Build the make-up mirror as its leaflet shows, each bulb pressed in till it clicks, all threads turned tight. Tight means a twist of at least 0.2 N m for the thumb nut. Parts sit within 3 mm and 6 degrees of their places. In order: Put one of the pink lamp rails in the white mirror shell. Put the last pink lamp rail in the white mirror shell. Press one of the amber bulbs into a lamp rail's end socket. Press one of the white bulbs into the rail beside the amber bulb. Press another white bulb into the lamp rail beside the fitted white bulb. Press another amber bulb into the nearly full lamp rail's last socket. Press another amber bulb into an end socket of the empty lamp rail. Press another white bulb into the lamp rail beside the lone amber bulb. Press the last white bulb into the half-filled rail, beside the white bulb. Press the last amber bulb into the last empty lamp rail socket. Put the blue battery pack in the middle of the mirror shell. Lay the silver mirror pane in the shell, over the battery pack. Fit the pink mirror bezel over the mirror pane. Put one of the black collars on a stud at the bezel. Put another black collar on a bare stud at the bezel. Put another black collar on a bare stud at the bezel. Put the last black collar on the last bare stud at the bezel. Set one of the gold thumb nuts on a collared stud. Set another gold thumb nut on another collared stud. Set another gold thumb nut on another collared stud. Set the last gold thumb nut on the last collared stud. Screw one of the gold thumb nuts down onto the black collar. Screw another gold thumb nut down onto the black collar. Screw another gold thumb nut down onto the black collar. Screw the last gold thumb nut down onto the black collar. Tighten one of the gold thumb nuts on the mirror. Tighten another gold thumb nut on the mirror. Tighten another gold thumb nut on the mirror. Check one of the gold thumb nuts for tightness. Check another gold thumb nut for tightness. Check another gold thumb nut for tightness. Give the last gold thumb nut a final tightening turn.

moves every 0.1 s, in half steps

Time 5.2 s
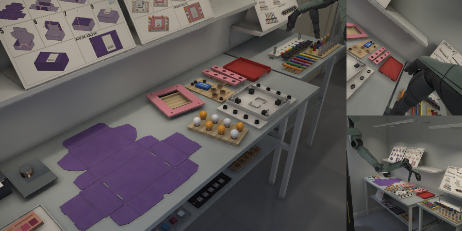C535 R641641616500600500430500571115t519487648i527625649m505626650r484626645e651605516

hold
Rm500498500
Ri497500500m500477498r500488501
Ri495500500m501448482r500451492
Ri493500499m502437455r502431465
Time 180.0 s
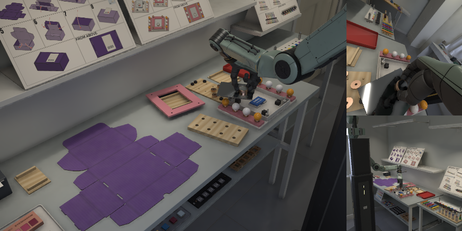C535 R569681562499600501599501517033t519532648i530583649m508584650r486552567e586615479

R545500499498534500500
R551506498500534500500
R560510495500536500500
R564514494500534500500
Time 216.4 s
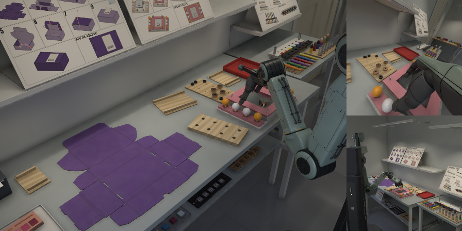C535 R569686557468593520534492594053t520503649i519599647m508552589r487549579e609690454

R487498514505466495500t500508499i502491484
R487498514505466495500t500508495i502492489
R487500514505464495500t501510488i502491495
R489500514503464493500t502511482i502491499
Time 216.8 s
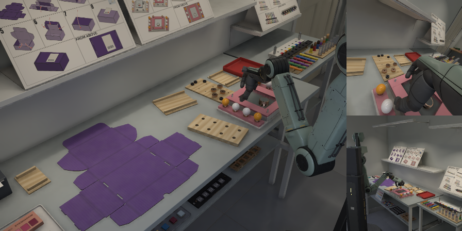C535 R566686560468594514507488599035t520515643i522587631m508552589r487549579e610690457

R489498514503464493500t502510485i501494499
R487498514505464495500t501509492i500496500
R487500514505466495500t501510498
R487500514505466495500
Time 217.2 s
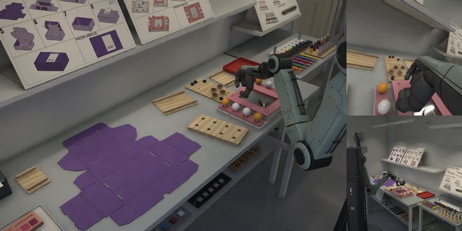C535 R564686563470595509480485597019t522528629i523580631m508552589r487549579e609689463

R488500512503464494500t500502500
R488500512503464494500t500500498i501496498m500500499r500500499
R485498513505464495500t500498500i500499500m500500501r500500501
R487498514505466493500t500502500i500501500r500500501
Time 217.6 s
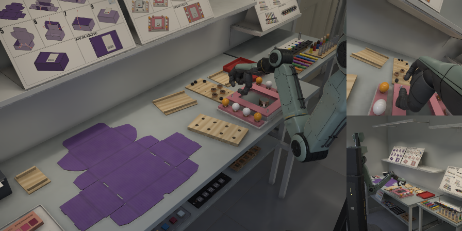C535 R561686565472596504453483587015t522531628i524577630m508552589r487548579e609687471

R487500514503466493500t500503500i500498500m500501500r500500499
R487500514503464494500t500501500i500501500m500501500r500499500
R487498514505464495500t500501500r500500501
R488498512505464495500r500500501
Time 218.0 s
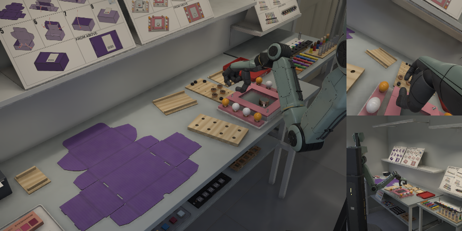C535 R558686568477597500431484570014t522533629i523579630m508553589r487548580e608684480

R488500512503464494500
R488500510503466493500
R488500510503466493500
R488500510503464494500
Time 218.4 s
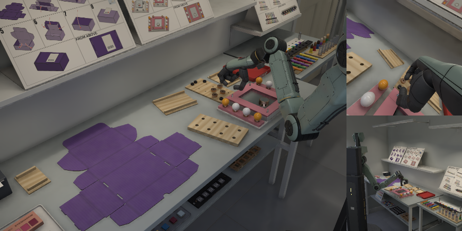C535 R555686570483598498414486548013t523534629i523579630m508553590r487548580e607679489

R490500510503464494500
R492502509505464493500
R491502506505464493500
R491502506503466493500
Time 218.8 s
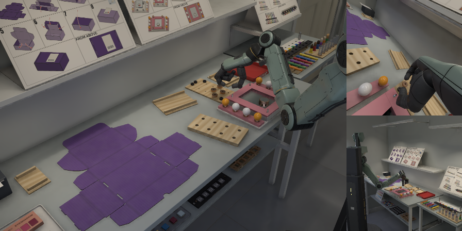C535 R554687572488599497403489522013t523534629i523579630m508553590r487548580e605674498

R491500506503466494500
R493500507503464494500
R493502507505464493500
R493502505505464493500
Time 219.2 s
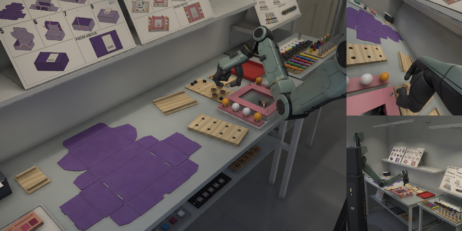C535 R552687574494600498400494494013t523534629i523579630m508553590r487548580e602668505

R491506506503466494500
R482522517503476494500
R475542526503486496500
R480548519
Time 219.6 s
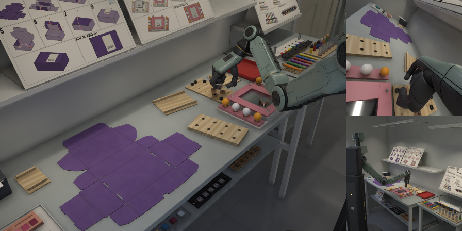C535 R548693577498600499403498475013t523534629i523579630m508553590r487548580e598662511

R490540508500498500500
R498522502
R500506500
hold
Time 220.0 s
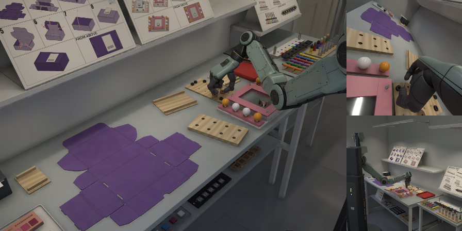C535 R547698578498600499404498474013t523534629i523579630m508553590r487548580e597662511

hold
hold
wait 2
R500510500
R500522498
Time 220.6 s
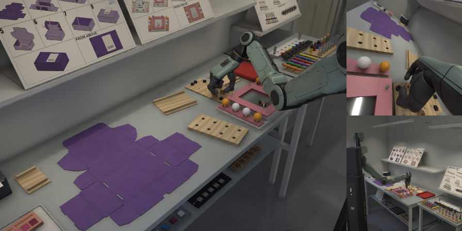C535 R547699578498600499403498474013t523534629i523579630m508553590r487548580e597662511

R500530498
R500532500
R500528500
R500520500
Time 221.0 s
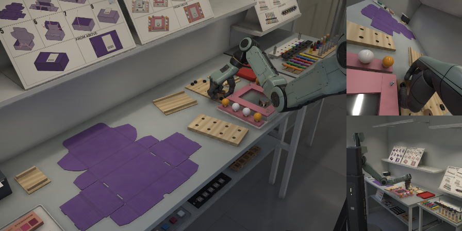C535 R547706578498600499403498474013t523534629i523579630m508553590r487548580e597663510

R500510500
R500504498
hold
hold
Rt500503500i500497500
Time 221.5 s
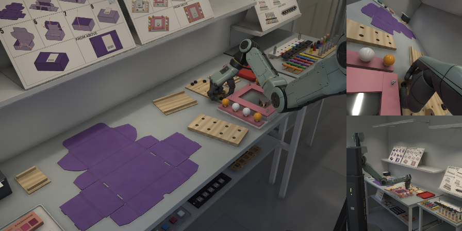C535 R547707578498600499403498474013t522534629i523579630m508553590r487548580e598663509

Rt500505500i500496500
Ri501495500
Ri501496500
R500502500i501496500
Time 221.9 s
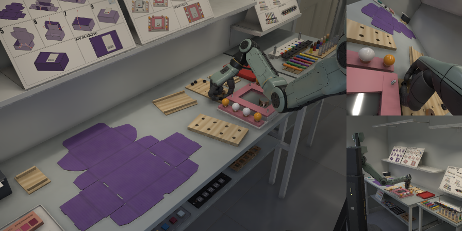C535 R547707578498600499403498474006t522538629i524574630m508553590r487548580e598664509

Rt500501500i500496500
Rt500502500i500496500
Rt500499500i499500500
Rt500501499i500499499m500500497r500500497
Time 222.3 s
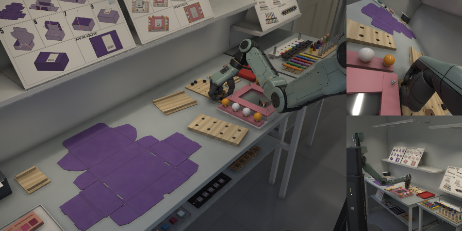C535 R547707578498600499403498474005t522538629i524572630m508553589r487548580e598663509

Rm500499496r500500496
Rt500503499i500497499
Rm500500496r500500496
Rm500500496
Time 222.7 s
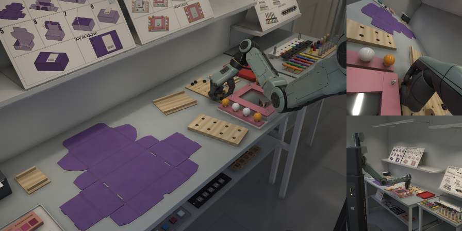C535 R547707578498600499403498474004t522539628i524571630m508552584r487548575e598664509

Rm500500496r500500497
Rm500500496r500501497
hold
Rm500501498r500501498
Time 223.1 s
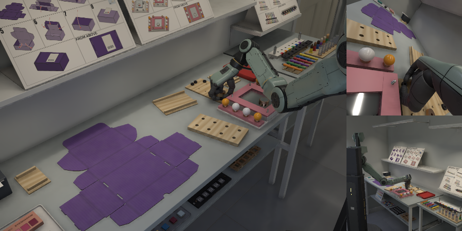C535 R547707578498600499403498474004t522539628i524571630m508553579r487549571e598663509

R500494500
R500482500
R504464503
R509444506
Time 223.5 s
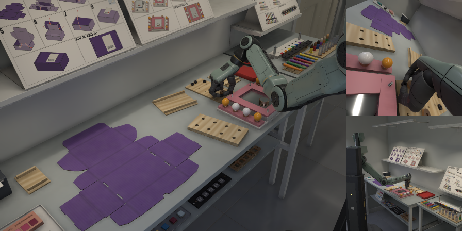C535 R548701578498600499403498474004t522539628i524571630m508553579r487550570e598663510

R522438510500506500500
R539444520500514500500
R552460526500522500500
R561478530500528500500
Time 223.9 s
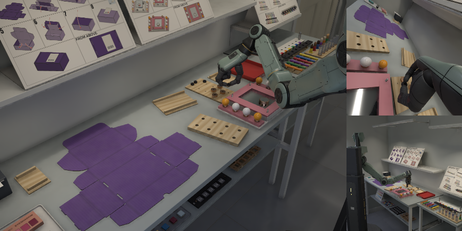C535 R557691583498600500401498486004t522539628i524571630m508553579r487550570e601661512

R571492534498534500500
R580498540500536500500
R582500540500534498500
R578500538500532498500
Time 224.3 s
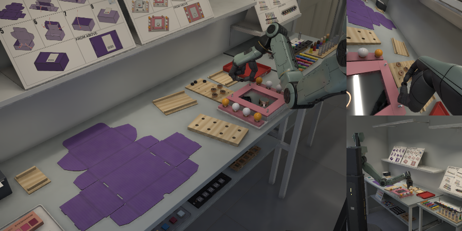C535 R574690592498600500401498513004t522539628i524571630m508553579r487550570e610662512

R567498533500528500500
R548500524500520500500
R528500516502512498500
R509500506
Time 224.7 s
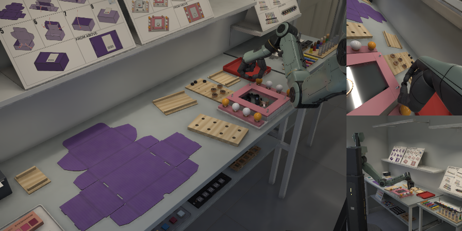C535 R583690597498600501403498526004t522539628i524571630m508553579r487550570e615662513

hold
hold
hold
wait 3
R500502498
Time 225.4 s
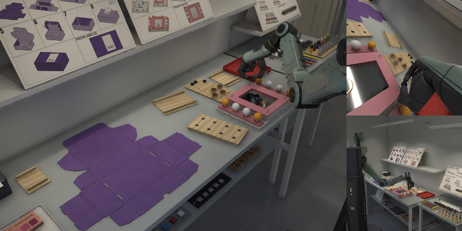C535 R583690597498600501403498526004t522539628i524571630m508553579r487550570e615662513

R503506496
R503508496
R501510496
R501510496
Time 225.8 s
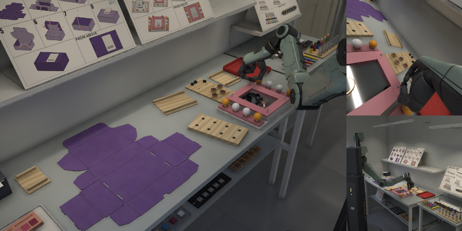C535 R583692596498600501403498526004t522539628i524571630m508553579r487550570e615663512

R501510496
R501510496
R501510496
R500510498
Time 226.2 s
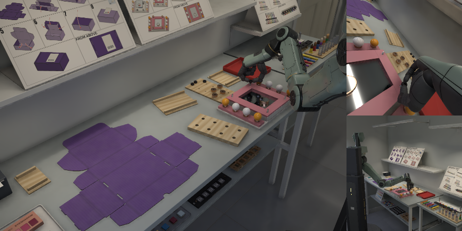C535 R583694595498600501403498526004t522539628i524571630m508553579r487550570e615664510

R500508500
R500508500
R500508500
R500508500
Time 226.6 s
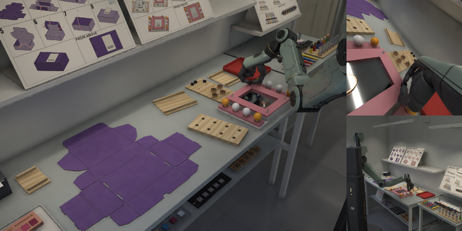C535 R583696595498600501403498526004t522539628i524571630m508553579r487550570e615665510

R500508500
R500510498
R500510498
R500508500
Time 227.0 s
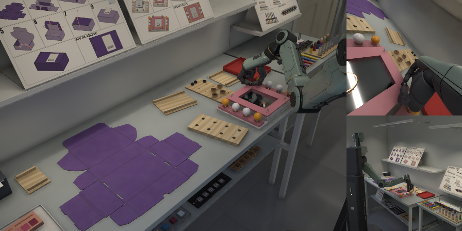C535 R583698595498600501403498526004t522539628i524571630m508553579r487550570e615665509

R500506500t501503499r500501500
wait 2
Rt500502500i500499500
Rt499500500i500499500
Rt500499500i500501500
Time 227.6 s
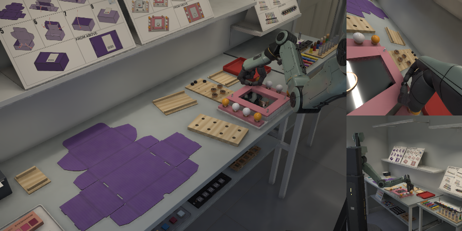C535 R583699595498600501403498526005t522539628i524571630m508553579r486551570e615665509

hold
Rt501499500i500502500
R500500500t501498500
Rt500494501i499505500
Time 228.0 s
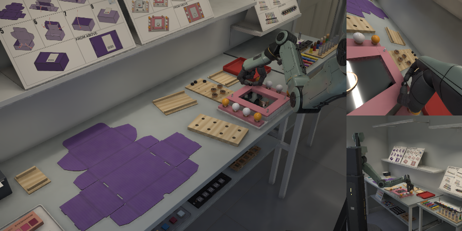C535 R583699595498600501403498526007t522537628i524573629m508553579r486551570e615665509

Rt500493502i499508501m500499505r500498504
Rt500494501i499508501m500500507r500499506
Ri499504501m500500507r500499506
Rm500500505r500499505
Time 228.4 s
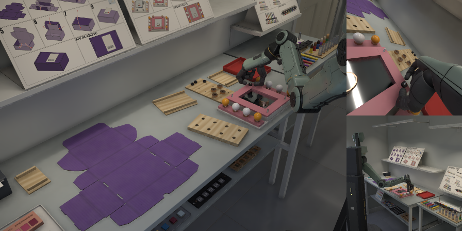C535 R583699595498600501403498526017t522531629i523580630m508553586r487549577e615665509

Rt500500501m500500504r500499504
R500494500t500503499i500497499m500500501r500500501
R500478500t501507498i501494498m500500497r500501497
R484466509500504500500t501509497i502491497r500500496
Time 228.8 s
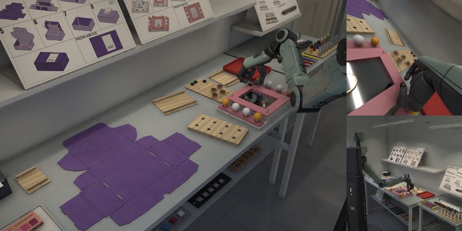C535 R583696596498600501404498526010t523535627i524576629m508553586r487549577e615665510

R453472523500510500500t500499501i500502501m500500502r500500502
R426484537500514500500m500500503
R410494544500516500500m500500503r500500503
R403496548500518500500
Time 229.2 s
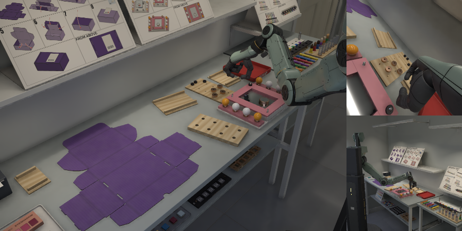C535 R566693604499600500407499536014t522533629i524579630m508552589r487548580e608660514

R403498548502520500500
R403498548502520500500
R403500548502520500500
R405502547504520501500
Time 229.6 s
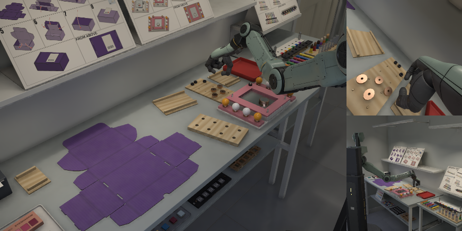C535 R545693614499600499413500550014t522533629i524579630m508552589r487548580e597651521

R412510544504520501500
R430518535504516501500
R455526522
R478526510
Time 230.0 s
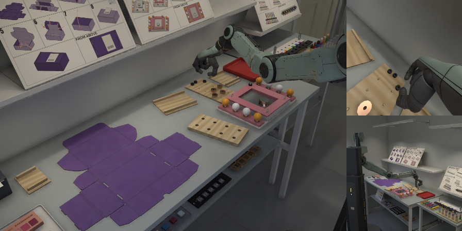C535 R532697620499600500418499557014t522533629i524579630m508552589r487548580e588641525

R493514503
hold
R500500500
hold
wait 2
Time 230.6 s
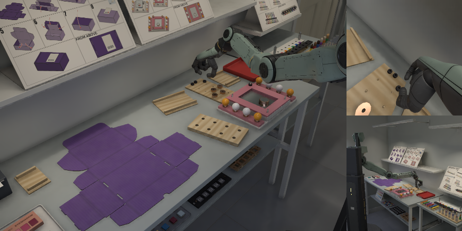C535 R532698621499600501418498557014t522533629i524579630m508552589r487548580e587641525

hold
R500510498
R500522500
R500532500
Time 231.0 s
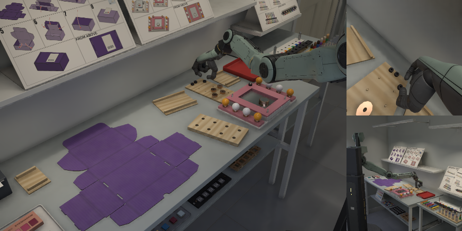C535 R532701621499600501418498557014t522533629i524579630m508552589r487548580e587641525

R500532500500500502500
R500528500
R500520500
R500510500
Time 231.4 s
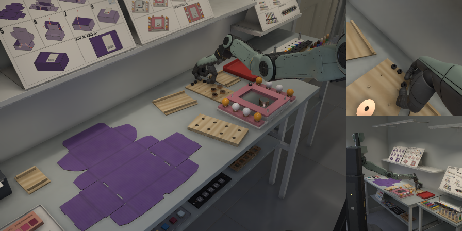C535 R532707620498600501418498557014t522533629i524579630m508552589r487548580e587640526

hold
hold
Rt500503500i500497500
Rt500505500i500496500
Ri500496500
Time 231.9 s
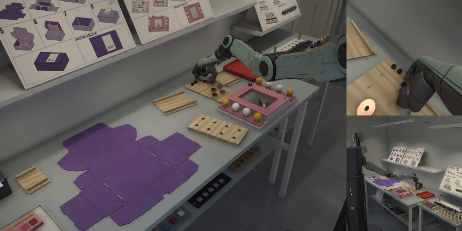C535 R532707620498600501418498557011t522535629i523577630m508552589r487548580e587640526

Ri500496500
Ri501496500
Rt500502500i501496500
Rt500503500i501496500
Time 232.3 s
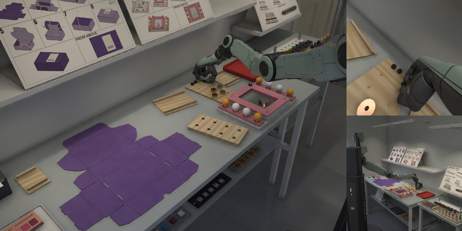C535 R532707620498600501418498557006t522538628i524573630m508552589r487548580e587640526

Ri500496500
Rt500499500i499500500
Rt500501499i500499499m500500498r500500498
Ri500499499m500499496r500500496
Rt500503499i500497499
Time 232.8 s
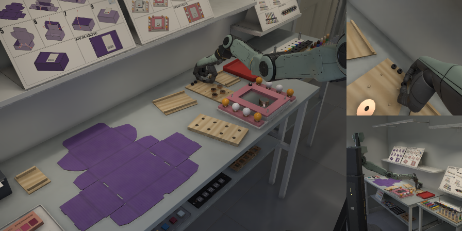C535 R532707620498600501418498557004t522538628i524571630m508552587r487549578e587640526

Rm500500496r500500496
Rm500500496r500500497
Rm500500496r500500497
Rm500500497r500501497
